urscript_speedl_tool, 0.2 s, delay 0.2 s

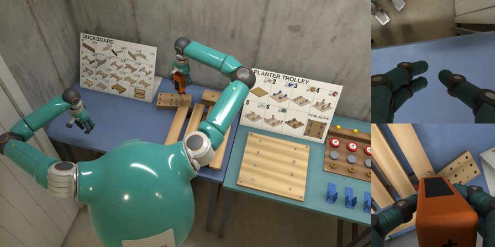R -33 1232 1127, -6 100 3, -78 -6 62, 35, tips 0 -22 142, 12 30 147, -12 30 147. L -480 1352 955, 0 100 1, -89 -1 46, 13, tips 0 15 146, 12 -14 147, -12 -14 147. Base. Camera 1483, -1 81 59, 100 1 0

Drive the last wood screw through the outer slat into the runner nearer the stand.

speedl(in_tool([0.000, 0.000, 0.000, 0.00, 0.00, 0.00]), a=5) # right
rq_move(214) # right
set_thumb([0.000, 0.000, 0.000]) # right
set_index([0.000, 0.000, 0.000]) # right
set_middle([0.000, 0.000, 0.000]) # right
speedl(in_tool([0.000, 0.000, 0.000, 0.00, 0.00, 0.00]), a=5) # left
rq_move(229) # left
set_thumb([0.000, 0.000, 0.000]) # left
set_index([0.000, 0.000, 0.000]) # left
set_middle([0.000, 0.000, 0.000]) # left
set_base([0.000, 0.000, 0.00])
